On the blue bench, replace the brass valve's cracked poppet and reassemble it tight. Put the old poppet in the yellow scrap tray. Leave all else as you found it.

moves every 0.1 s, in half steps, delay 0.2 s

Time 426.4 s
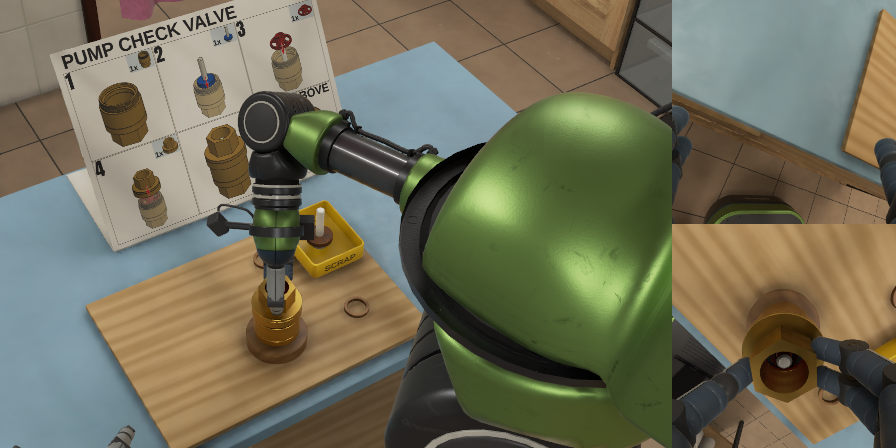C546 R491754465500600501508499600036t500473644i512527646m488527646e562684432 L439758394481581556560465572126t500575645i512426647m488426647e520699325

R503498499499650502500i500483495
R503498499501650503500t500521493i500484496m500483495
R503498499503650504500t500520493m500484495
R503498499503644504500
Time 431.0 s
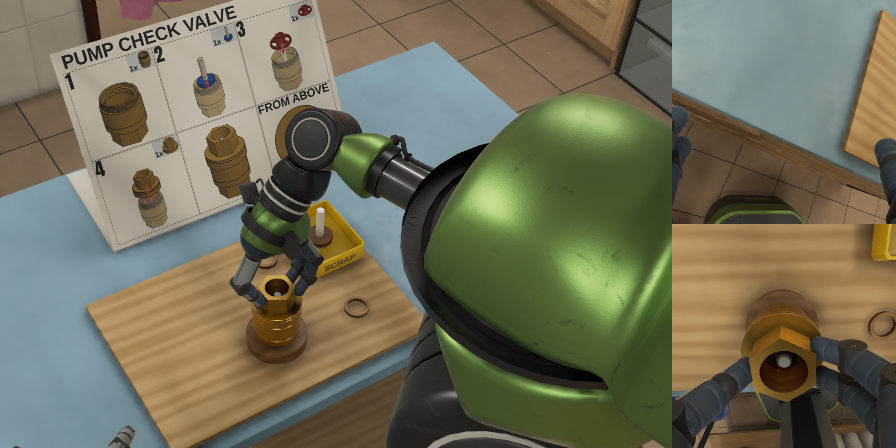C546 R491754465502600500583499556036t500473645i512526646m488526646e576693422 L439758394481581556560465572126t500575645i512426647m488426647e520699325

R502496501503596504500t500505499i500496499m500496499
R500496500503558504500t500499500i500501500m500501500
R502496501504518502500t500498500i500502500m500502500
R502498501502482501500t500497500i500503500m500503500
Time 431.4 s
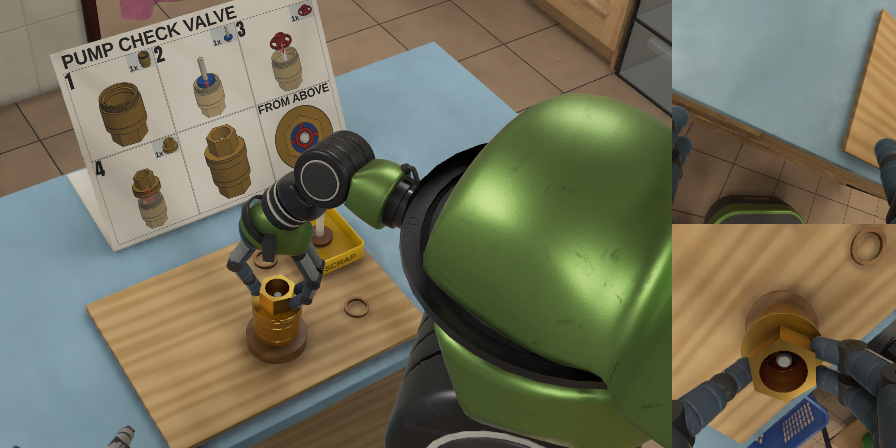C546 R492754465501600499597499476037t500472645i512527647m488526646e582696416 L439758394481581556560465572126t500575645i512426647m488426647e520699325

R503500499501440498500t500496500i500504500m500504500
R503500499501402498500t500495500i500506500m500505500
R502498501500376500500
R502498501497360501500m500503500
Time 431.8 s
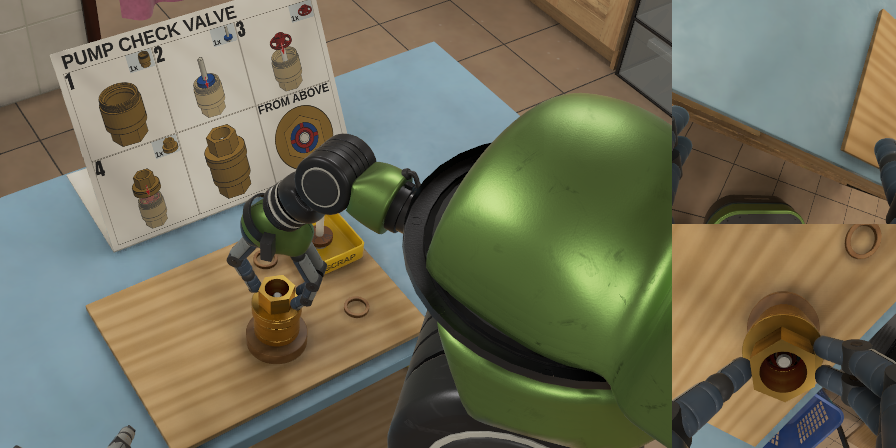C546 R492754465501600500598500478044t500469645i512530647m488530646e582696416 L440758394481581556560465572126t500575645i512426647m488426647e520699325

R500496500496354503500t500499501
R500496500496350503500
R500496500496350503500
R500496500497352501500
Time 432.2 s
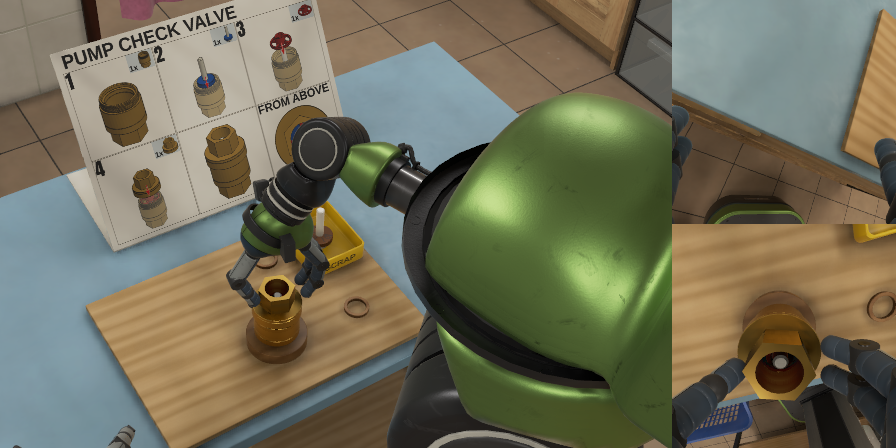C546 R492754465502600501588498547052t500465645i512534647m488534646e577693422 L439758394481581556560465572126t500575645i512426647m488426647e520699325

R501496498496360500500
R501496498496374498500t500504500i500496500m500496500
R502496496496402498500t500501500i500495500m500495500
R502496496498434499500i500495500
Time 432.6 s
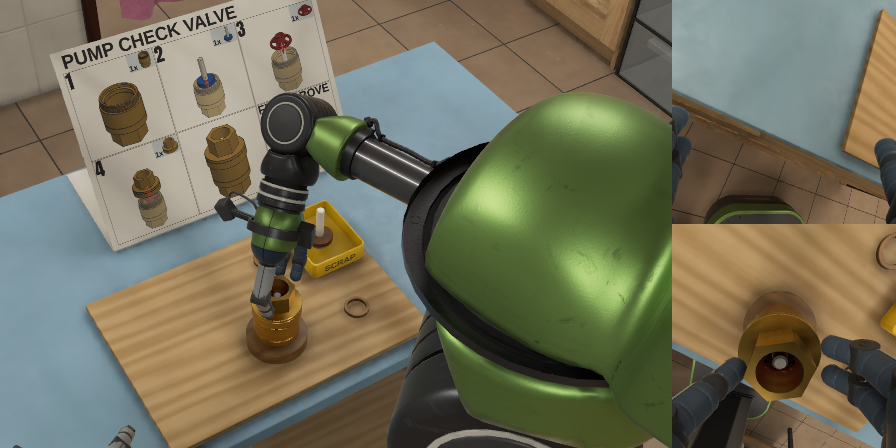C546 R492754466499600502526499597053t500464646i512534647m488534646e566687431 L440758394480581556560465572126t500575645i512426647m488426647e520699325

R502496496498462499500i500495500m500495500
Ri500495500m500495500
R503498499500506500500t500510498i500494499m500494499
R503498499500528500500t500523494i500486496m500486496
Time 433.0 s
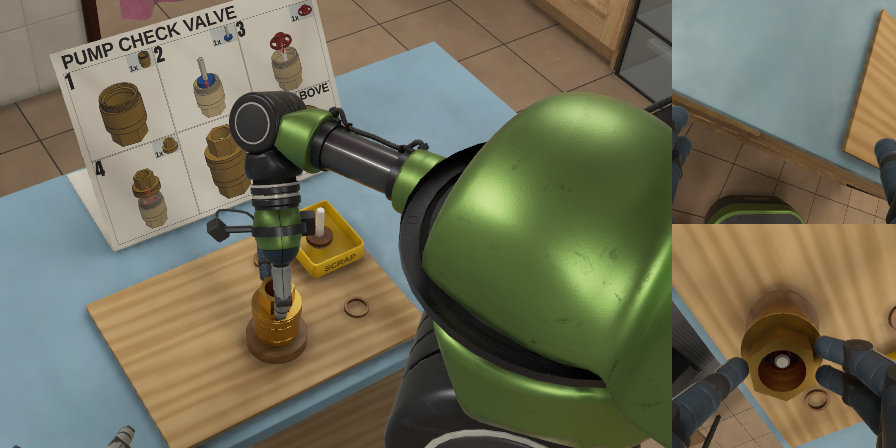C546 R491754465499600500482500598046t500466646i512529647m488529646e559682434 L439758394481581556560465572126t500575645i512426647m488426647e520699325

R503500499500568500500t500532487i500477492m500478492
R503498499502604501500t500527489i500479492
R503498499502630501500t500526490i500478493m500478493
R503498499499644502500t500524492i500479494
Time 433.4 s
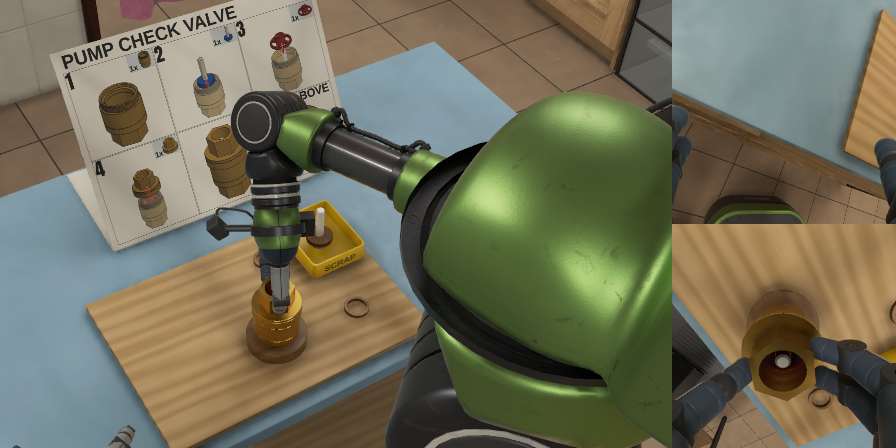C546 R491754465500600500493500600036t500473644i512525646m488526646e560683433 L439758394481581556560465572126t500575645i512426647m488426647e520699325

R503498499499648502500t500523492i500480494m500479494
R503498499499650502500i500481494m500480494
R503498499501652503500t500522492i500482494m500481494
R503498499501650503500t500521494i500483495m500482495
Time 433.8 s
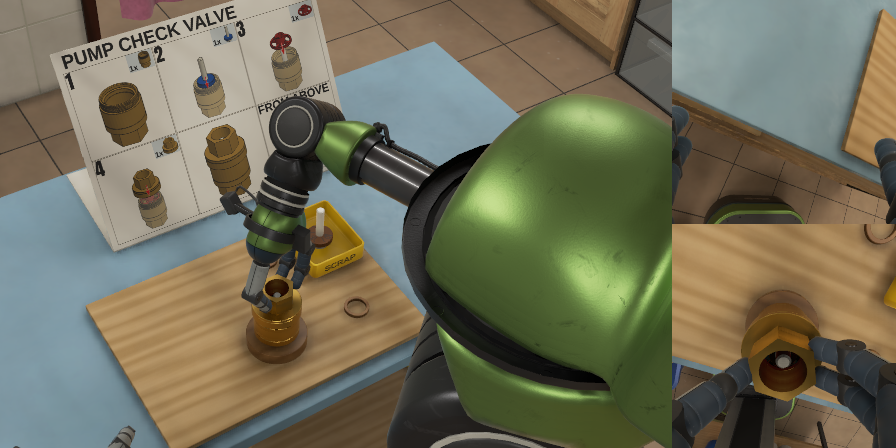C546 R491754465501600501554499584036t500473644i512525646m488526646e571690427 L440758394481581556560465572126t500575645i512426647m488426647e520699325

R503498499503644504500
R502498501503630504500t500516496i500487497m500487497
R500498500503596504500t500506499i500496499m500496499
R500498500503558504500t500500499i500501500m500501500
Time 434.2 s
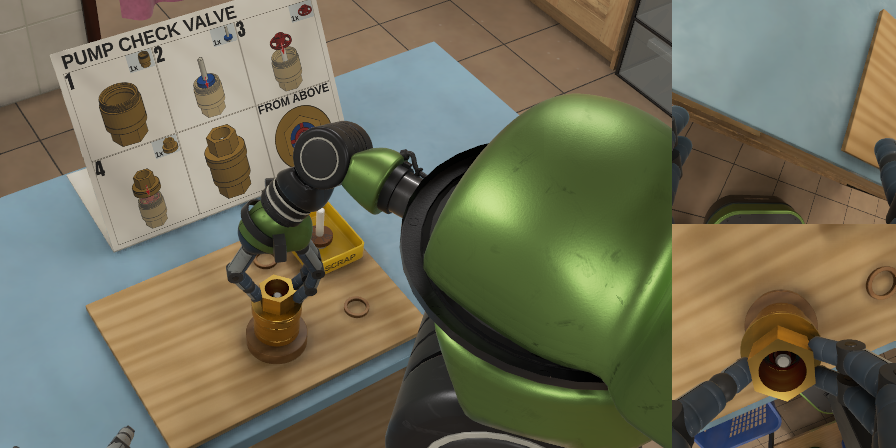C546 R492754465502600499600498508036t500472644i512525646m488526646e580695418 L439758394481581556560465572126t500575645i512426647m488426647e520699325

R502498501504518502500t500498500i500502500m500502500
R502498501502482501500t500497500i500503500m500503500
R502498501500440500500t500497500i500504500m500504500
R502500501500404500500t500494501i500507500m500506500
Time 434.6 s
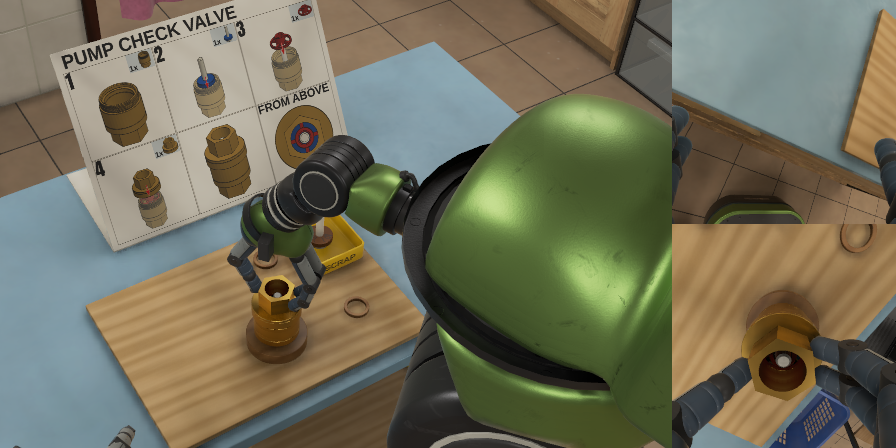C546 R492754465500600500595500467040t500470644i512527647m488528647e582696415 L440758394481581556560465572126t500575645i512426647m488426647e520699325

R502498501500376500500t500496501
R502498501499360502500
R500496500498354504500
R498496499496350503500
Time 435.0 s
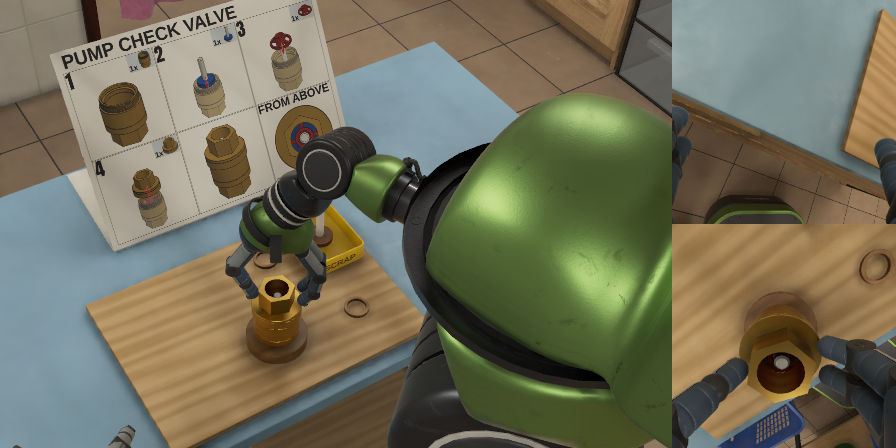C546 R492754465502600501600498509051t500465645i512533647m488533647e580695418 L440758394481581556560465572126t500575645i512426647m488426647e520699325

R498496499496350503500
R500496500496352500500
R501496498496360500500
R501494498496374498500t500504500i500496500m500496500
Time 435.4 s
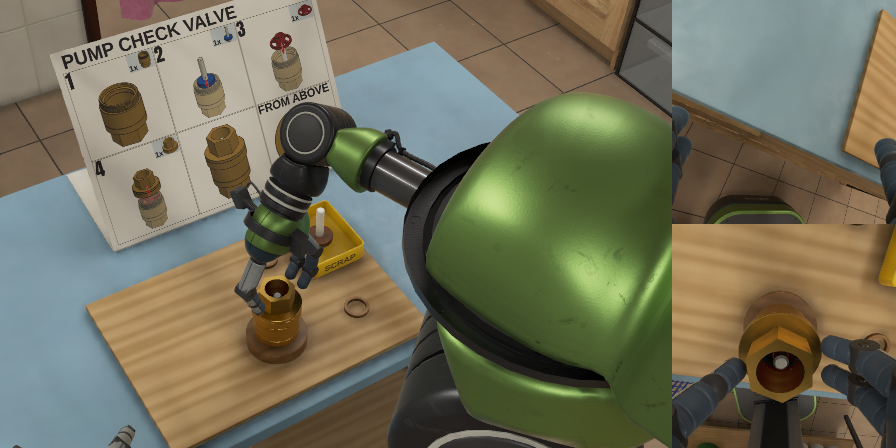C546 R492754465500600502562499579053t500464646i512534647m488534647e571690427 L440758394480581556560465572126t500575645i512426647m488426647e520699325

R502494496496402498500t500505500i500495500m500495500
R502496496498432499500t500505500i500495500m500495500
R504496497498462499500t500505500i500495500m500495500
Rt500501500i500499500m500499500
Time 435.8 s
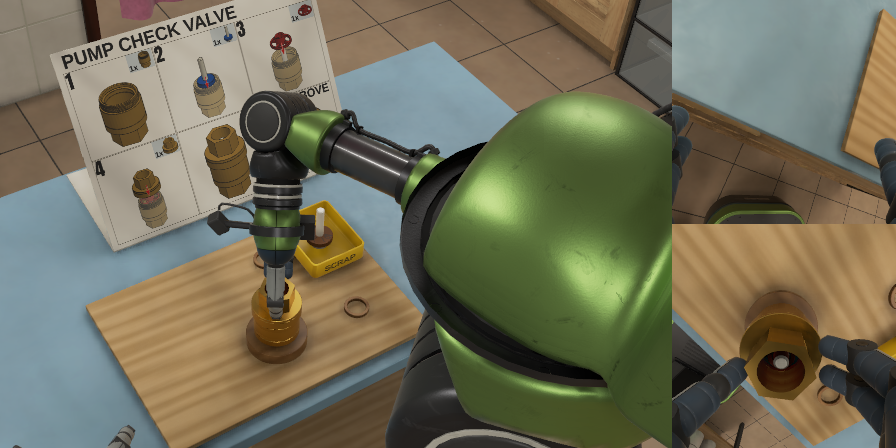C546 R491754465499600501495499600047t500467646i512532647m488532647e560683433 L439758394481581556560465572126t500575645i512426647m488426647e520699325

Rt500510497i500493498m500493498
R503500499500498500500t500521493i500485496m500484496
Rt500530487i500477492m500477492
Rt500527489i500479493m500478493
